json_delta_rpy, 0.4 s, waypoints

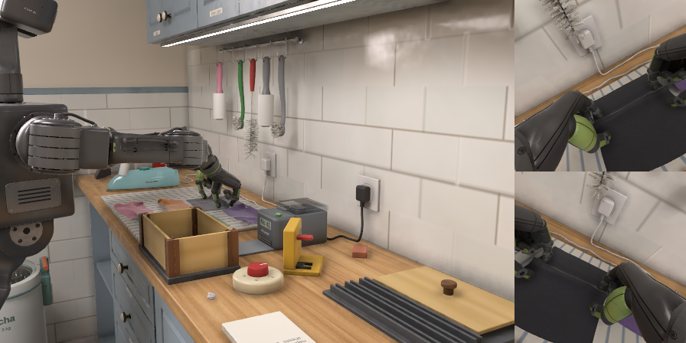R 667 75 28, 8 24 -97, 96 -28 1, 15, tips 16 26 124, 15 69 125, 7 43 73, -10 40 66, -21 39 59. L 707 209 29, -7 -23 -97, -96 29 0, 15, tips 16 -26 124, 16 -68 125, 7 -44 74, -10 -40 65, -21 -39 59. Base. Camera -302 -1184 406, 65 74 -17, 75 -66 -1

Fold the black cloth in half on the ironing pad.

{"right": {"position": {"x": -0.7, "y": 0.0, "z": -5.2}, "rotation": {"roll": -0.2, "pitch": 0.4, "yaw": 0.0}, "grip": 0.00, "thumb": {"thumb_x": 0.8, "thumb_y": 17.8, "thumb_z": -3.8}, "index": {"index_x": 1.9, "index_y": -16.8, "index_z": -3.9}, "middle": {"middle_x": 0.0, "middle_y": 0.3, "middle_z": -2.7}, "ring": {"ring_x": 0.0, "ring_y": 0.0, "ring_z": -3.0}, "little": {"little_x": 0.7, "little_y": -0.2, "little_z": -2.3}}, "left": {"position": {"x": -0.9, "y": 0.7, "z": -6.8}, "rotation": {"roll": 0.2, "pitch": 0.4, "yaw": 0.0}, "grip": 0.00, "thumb": {"thumb_x": 1.0, "thumb_y": -17.4, "thumb_z": -4.2}, "index": {"index_x": 2.0, "index_y": 16.4, "index_z": -4.3}, "middle": {"middle_x": 0.0, "middle_y": 0.0, "middle_z": -3.0}, "ring": {"ring_x": 0.0, "ring_y": -0.2, "ring_z": -2.6}, "little": {"little_x": 0.7, "little_y": -0.5, "little_z": -2.3}}}
